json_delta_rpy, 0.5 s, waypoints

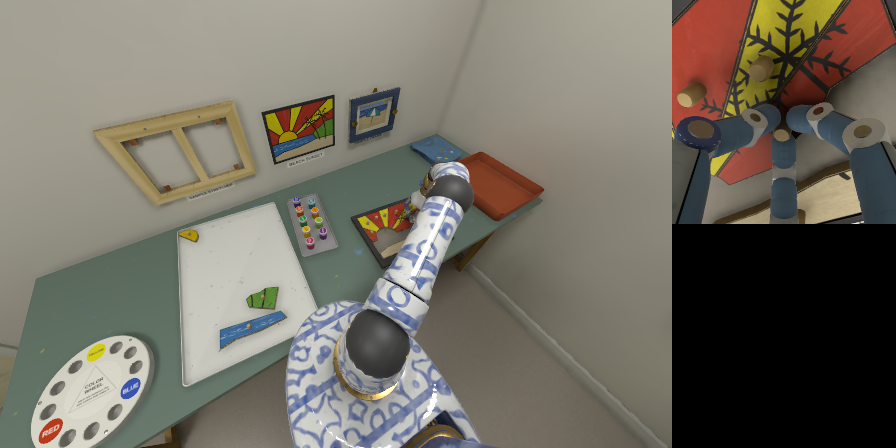R 427 -492 42, 12 8 -99, -93 -34 -14, 10, tips 0 -12 147, 9 6 146, -14 8 146. Base. Head -29 51. Camera 6 114 800, 55 -31 -78, -48 -87 0

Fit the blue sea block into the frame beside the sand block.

{"arm": {"position": {"x": 0.5, "y": 1.8, "z": 34.8}, "rotation": {"roll": 0.0, "pitch": 0.0, "yaw": 0.2}, "grip": 0.28, "thumb": {"thumb_x": 0.0, "thumb_y": -15.7, "thumb_z": 0.0}, "index": {"index_x": 14.6, "index_y": 7.8, "index_z": 0.0}, "middle": {"middle_x": -12.4, "middle_y": 7.6, "middle_z": 0.0}}, "base": {"forward": 0.1, "left": -0.1, "turn_left": 0.0}}
